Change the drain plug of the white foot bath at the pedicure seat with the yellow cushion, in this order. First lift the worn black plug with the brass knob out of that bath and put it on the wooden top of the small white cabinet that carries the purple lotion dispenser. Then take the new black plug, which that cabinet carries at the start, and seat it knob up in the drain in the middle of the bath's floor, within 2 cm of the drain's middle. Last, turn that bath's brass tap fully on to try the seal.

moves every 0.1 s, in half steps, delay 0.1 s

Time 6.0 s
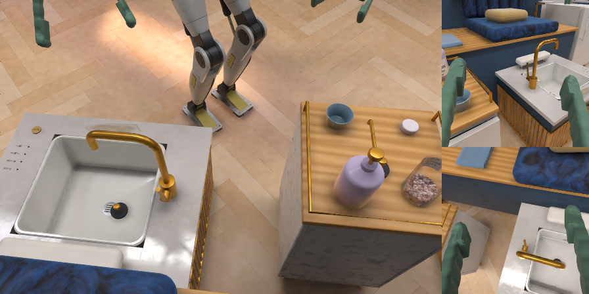C557 R445596365522573436404505472124e363509440 L572648453432507427428514568124e636595574

hold
R500504500 L500504500
R500514500e506498498 L498514502e498518504
R500528500e510502500 L498528502e498534506
R500538502e512512500 L498540502e498546506
R500544500500500500500e510518498 L502544500e498548504
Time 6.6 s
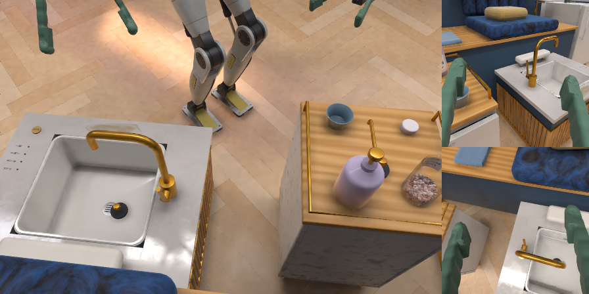C557 R445602365522573436404504472124e365510439 L572653454432507427428514568124e636601574

R500550500e510524496 L500550500e496550502
R500550500e508526496 L500548500e496548500
R500540500e506526500 L500542500502500502500e500542502
R500536500e506524502 L500538500e500542502
R500538500e506526500 L500538500500500500500e500542502
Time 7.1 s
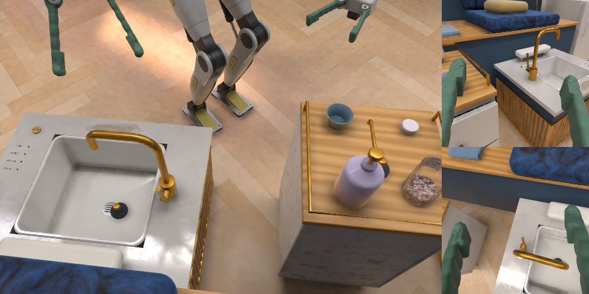C557 R445614365522573436404504472124e367517438 L572666454432507427428512568124e635614575

R500538500e506526500 L500538500e500540502
R500536500e506526500 L500536498e502538502
R500538500e506526500 L500538498e502540500
R502540500e506528498 L500540500e500542502
R500540500e506528498 L500540500e500542502
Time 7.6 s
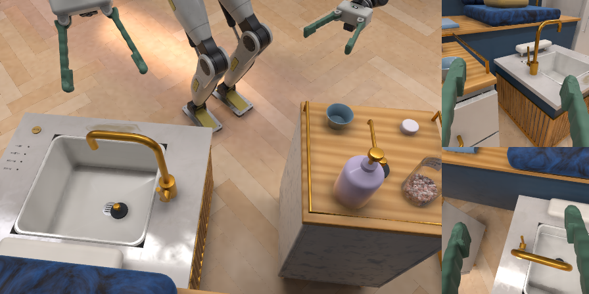C557 R445624365522573436404504472124e369524438 L572676454432507427428513568124e635625575

R500540500e506528500 L500538500e502540502
R500540500e506528500 L502538500e502542502
R500540500e508528500 L502540500e502544502
R500540500e508528502 L500542500e502544502
R500536498e520508500 L500538498e502544502
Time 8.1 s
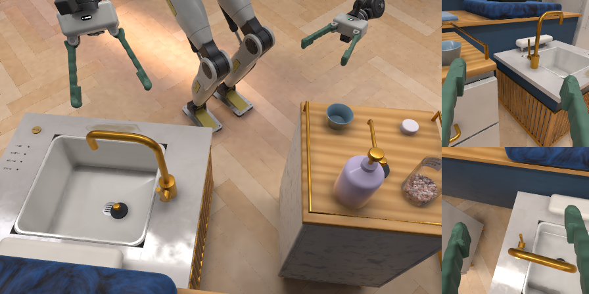C557 R445635365522573436404504472124e371532438 L572687454432507427428513568124e635637575

R500530498e528496501 L502528498e504540506
R502520500e518500500 L502516500498500498500e504528506
R502508500
hold
hold
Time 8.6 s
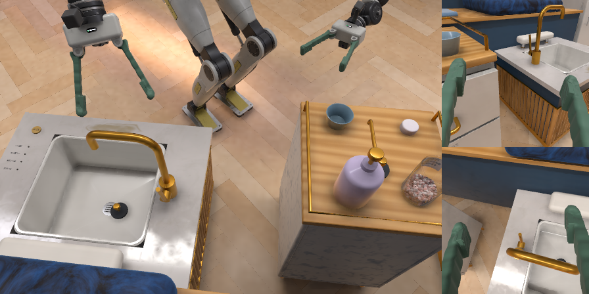C557 R445640365522573436404504472124e375532438 L572691453432507427428514568124e636643576

hold
hold
R472518493502506500460 L500500500
R442536485504512500460
R420550480504516500460
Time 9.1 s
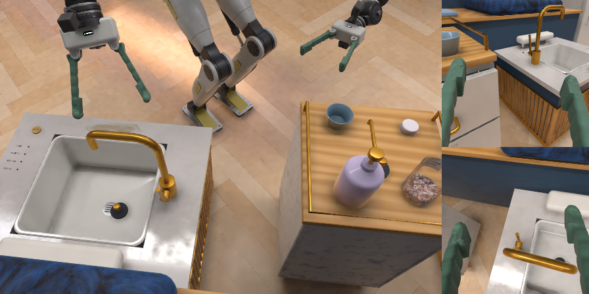C557 R440643363519574436403505477122e374533439 L572691453432507427428514568124e636643576

R410558482506518500460
R406564486506522500460
R408568488506522500460
R412572492504522500468
R414576498504522500500
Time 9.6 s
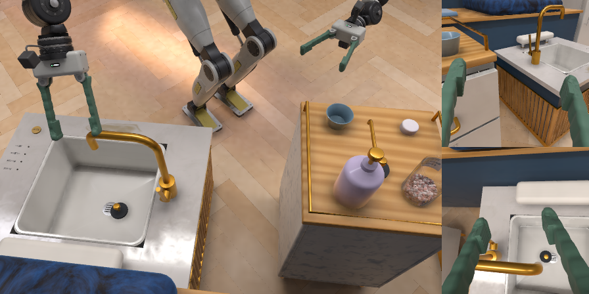C557 R415661359508577437400506496055e371540437 L572691453432507427428514568124e636643576

R418580504504524500500
R424584511504524500500
R432588519504524500500
R438592525504524500500
R447594531504524500500
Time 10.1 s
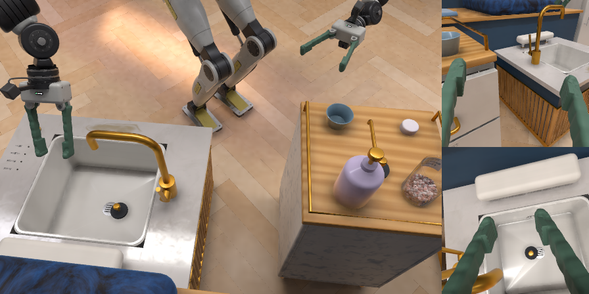C557 R395684363495580440402507517052e370552429 L572691453432507427428514568124e636643576

R459598537504524500500
R471600543502522500500
R481600548502522500500
R493600548502520500500
R503600548502520502500
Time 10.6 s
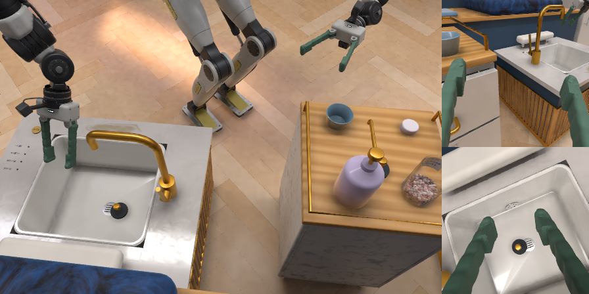C557 R388711375484581444407507537052e372574419 L572691453432507427428514568124e636643576

R513600546500520502500
R523600542500520502500
R533602535500520504500
R542600525500520504500e550610477
R546600517502518504500e558606479
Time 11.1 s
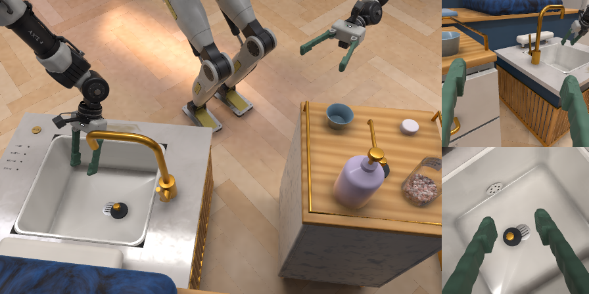C557 R395739385472581448416505554052e381603412 L572691453432507427428514568124e636642576

R550598505502518506500
R550598499502518506500
R548594489500518506500
R536588485500516506500
R524580482502512504500
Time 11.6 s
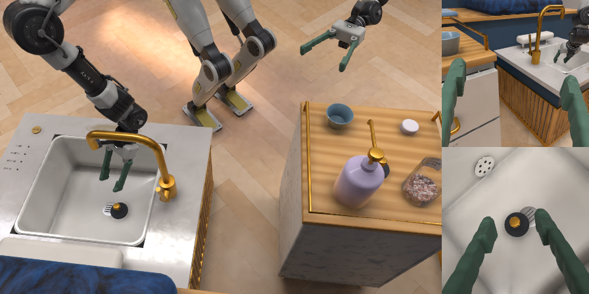C557 R408765383461579453425502566052e399631412 L572691453432507427428514568124e636643576

R510564484502510502500
R500546486
R496524492500502502500
hold
hold
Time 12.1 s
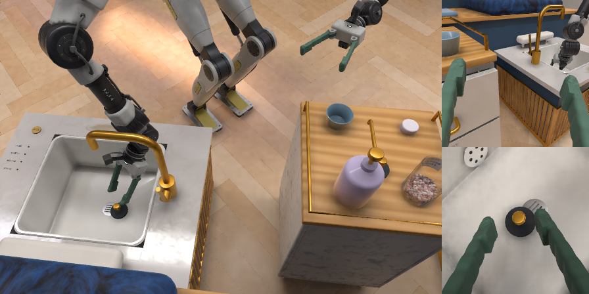C557 R409775380457579456428500570052e407641415 L572691453432507427428514568124e636643576

hold
R494518496
R488536490
R486544488
R484544488
R486544488
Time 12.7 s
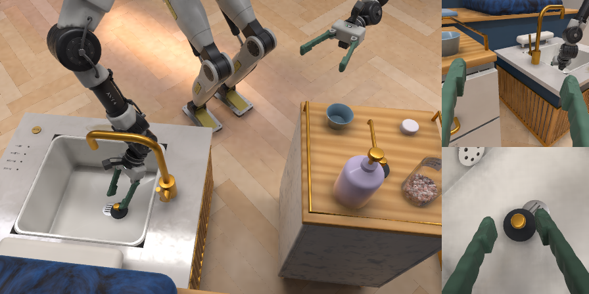C557 R406783378457579456428500570052e413647418 L572691453432507427428514568124e636643576

R486544490
R490536490500500498500
R492526494
R494512496
R498504500
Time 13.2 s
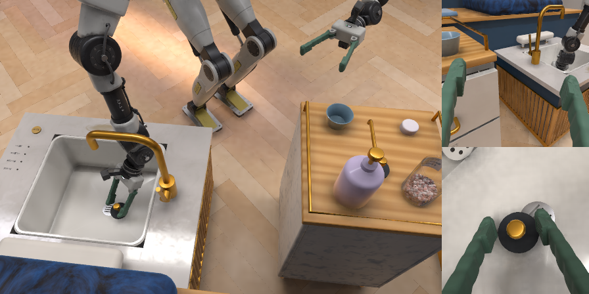C557 R403792376457579456428500570052e420654423 L572691453432507427428514568124e636643576

hold
R500500500500500500460
R500500500500500500460
R500500500500500500460
R500500500500500500460
R500500500500500500460
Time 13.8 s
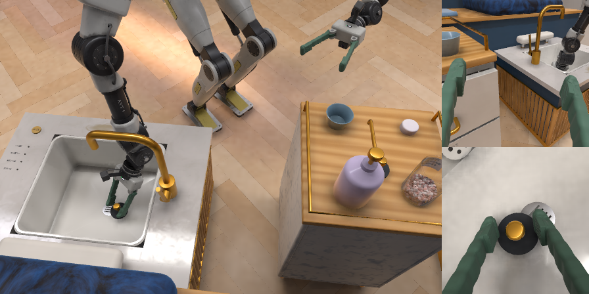C557 R403792376458579456428500570034e420654423 L572691453432507427428514568124e636643576

hold
hold
hold
R500498502
R502484504
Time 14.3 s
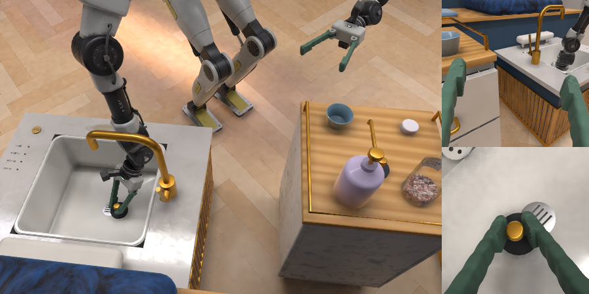C557 R403792376458579456428500570017e420654423 L572691453432507427428514568124e636643576

R504466504e472468473
R506458504e469460469
R506458504e468464475
R506466504e474472484
R504476502e482482490
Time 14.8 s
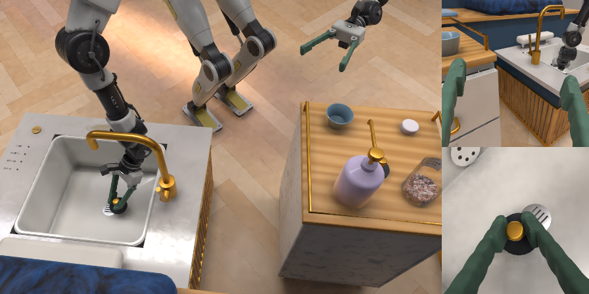C557 R404783377458579456428500570017e411645417 L572691453432507427428514568124e636642576

R502488502
hold
hold
R512472504500492502500
R526440510498484502500
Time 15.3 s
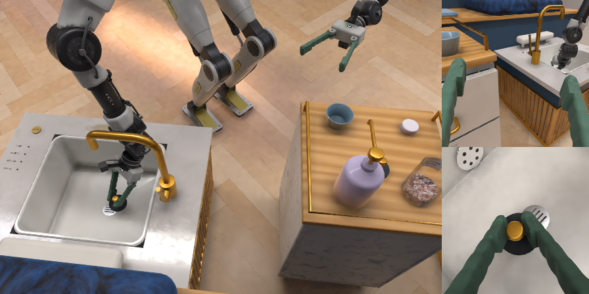C557 R405780378458579456428500569017e409642415 L572691453432507427428514568124e636642576

R540418515498480502500
R550410519498476504500 L500500500
R558408519496476506500
R560408519496476506500
R564408517496476504500
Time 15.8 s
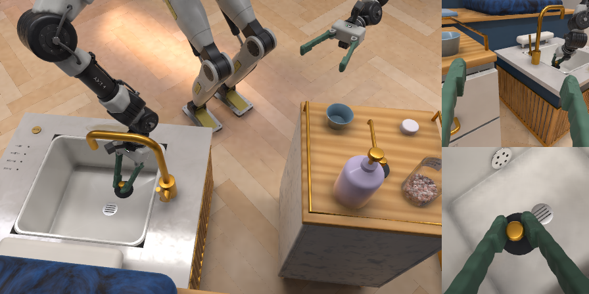C557 R417757382465577446415499553017e400627409 L572691453432507427428514568124e636643576

R566410517496476504500
R568414517496476504500
R570414517498478504500
R574416515498478504500
R576418513496478504500
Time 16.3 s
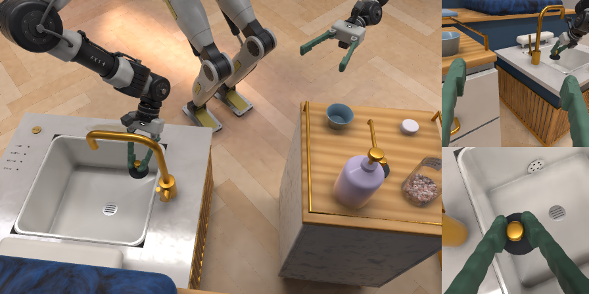C557 R435733387475575438406497534017e399616402 L572691453432507427428514568124e636643576

R578420511496478504500
R582420512496478504500e500498498
R582424512496478504500e500506502
R586426510496478502500e508508498
R590428506498480502500e512512498
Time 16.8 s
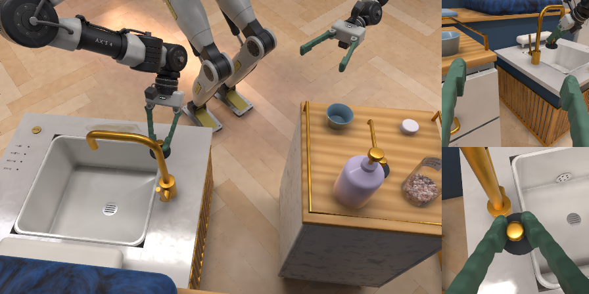C557 R456712390486572432401494514017e400615401 L572691453432507427428514568124e636643576

R594432504498480502500e520516494
R596436504498480502500
R600438500496480500500
R600444498498482500500
R600446496498482500500
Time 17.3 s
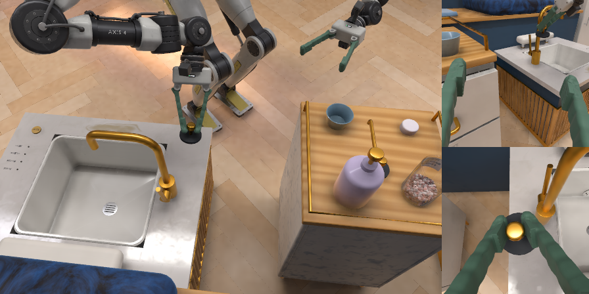C557 R482695391498572430400493496017e408622400 L572691453432507427428514568124e636643576

R602450496500482498500
R604454494500482498500e560530491
R604458492500484498500
R604460490498484500500
R606464490498484498500
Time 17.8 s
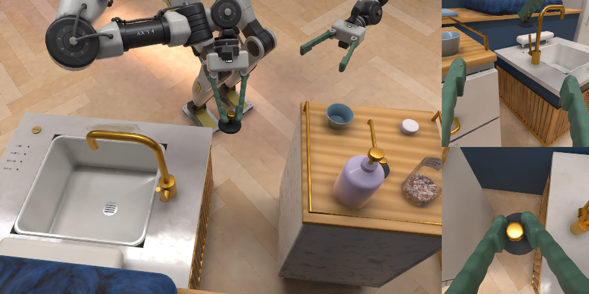C557 R509682389508572431402493481017e425632399 L572691453432507427428514568124e636643576

R608466490500484498500
R608470490502484498500e578534509
R608474488502486498500
R608476486500486496500
R608480488500486496500
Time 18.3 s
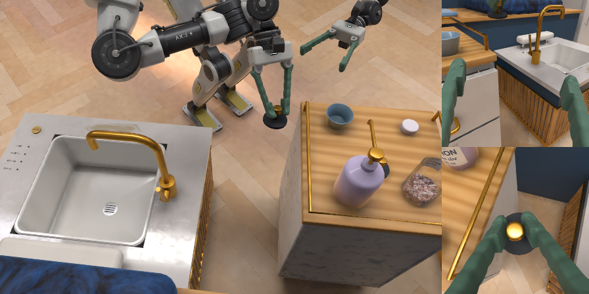C557 R539674386518573434406494467017e447642403 L572691453432507427428514568124e636643576

R610482490502486498500
R612486490502486498500
R612492492502486496500
R610494492502486496500
R610500496504486498500
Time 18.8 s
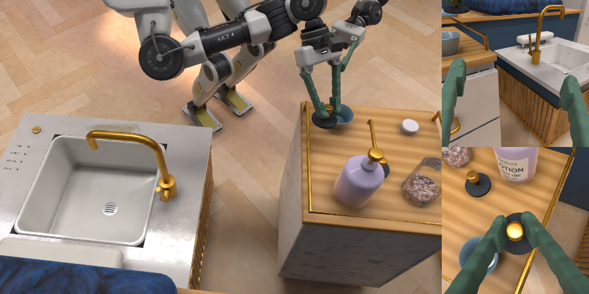C557 R569671383527575440410496456017e471650414 L572691453432507427428514568124e636643576

R612510502504486498500
R608526510504484498500
R596540514506484498500
R572554515506484500500
R548562513504486500500e525516546
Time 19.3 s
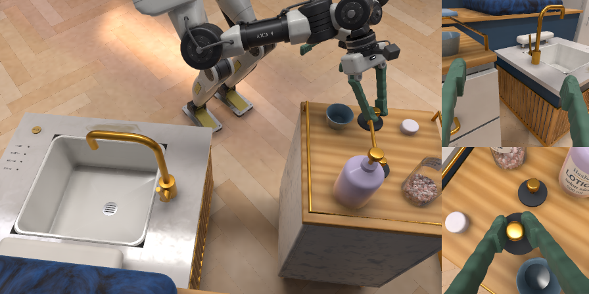C557 R597677385534578448417499444017e491653429 L572691453432507427428514568124e636643576

R526558508502490498500e507516534
R512550506500494498500e494514518
R504540504498494500500e490510506
R500532502500496500535e490508504
R500518500
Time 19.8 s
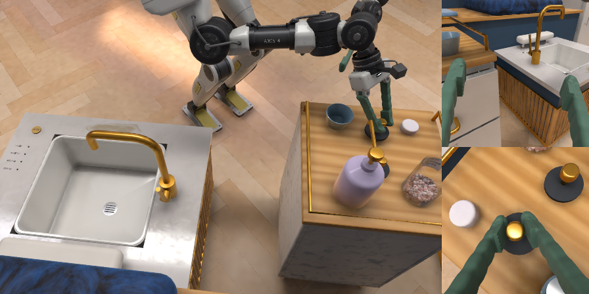C557 R602690387538579452422499438017e491655433 L572691453432507427428514568124e636643576

R500506500
hold
hold
hold
hold
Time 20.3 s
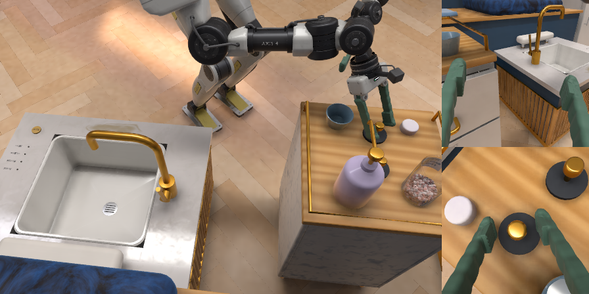C557 R602692387538579452422500438052e491656434 L572691453432507427428514568124e636643576

hold
R498472496500504500500
R496446490500510500500
R494438480500520500500
R489448470500530500500
R487460462500534500500
